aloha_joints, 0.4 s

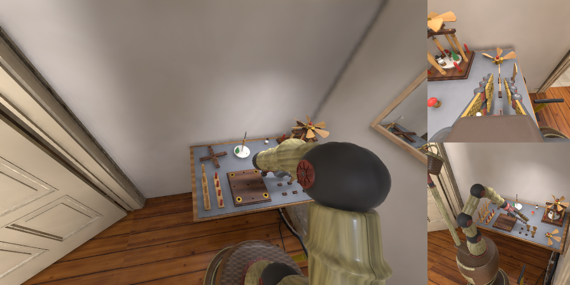R joints 2 -9 51 104 -79 55 140, 487 -240 145, 15 -81 -57, -99 -17 -2, 27. Torso joints 173. Base. Camera 55 193 825, 69 1 -72, 2 -100 0
[0.039, -0.152, 0.886, 1.815, -1.372, 0.960, 2.448, 0.20, 0.173, 0.000, 0.000, 0.000]

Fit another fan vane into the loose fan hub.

[0.041, -0.101, 0.953, 1.775, -1.426, 0.945, 2.542, 0.20, 0.173, 0.000, 0.000, 0.000]
